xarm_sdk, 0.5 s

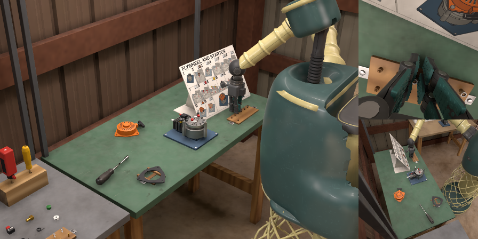R 636 -499 31, -1 0 -100, -2 -100 0, 9. Base. Camera -509 1472 1279, 53 -69 -50, -79 -61 0
arm.set_servo_cartesian([636.1, -499.0, 31.2, 179.9, 0.6, -1.3])
arm.set_gripper_position(72)
base.move(0.0, 0.0, 0.0)

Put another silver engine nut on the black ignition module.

arm.set_servo_cartesian([636.0, -499.4, 37.7, 179.9, 0.5, -1.4])
arm.set_gripper_position(2)
base.move(-0.1, 0.0, 0.0)
